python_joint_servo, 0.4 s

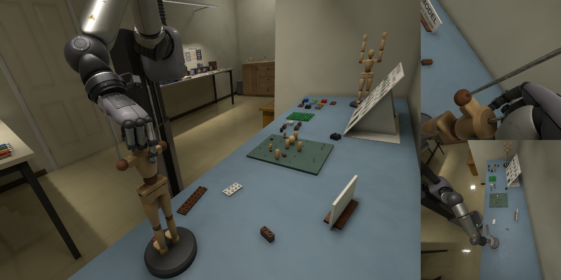R joints 150 42 -75 94 -94 42 63, 230 -632 988, -3 -7 -100, 88 -48 0, 28, tips 13 12 105, 13 67 106, 5 38 53, -9 36 47. Torso joints 827. Base. Camera 432 -922 1143, -22 89 -40, 98 19 -12
arm.servo_j([2.618, 0.725, -1.313, 1.646, -1.635, 0.728, 1.102])
arm.gripper.move(0.028)
arm.move_thumb(0.013, 0.012, 0.105)
arm.move_index(0.013, 0.067, 0.106)
arm.move_middle(0.005, 0.038, 0.053)
arm.move_ring(-0.009, 0.036, 0.047)
torso.move(0.827)
base.move(0.000, 0.000, 0.000)

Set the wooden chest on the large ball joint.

arm.servo_j([2.618, 0.725, -1.313, 1.646, -1.635, 0.727, 1.101])
arm.gripper.move(0.033)
arm.move_thumb(0.013, 0.008, 0.105)
arm.move_index(0.013, 0.070, 0.106)
arm.move_middle(0.005, 0.036, 0.062)
arm.move_ring(-0.009, 0.034, 0.054)
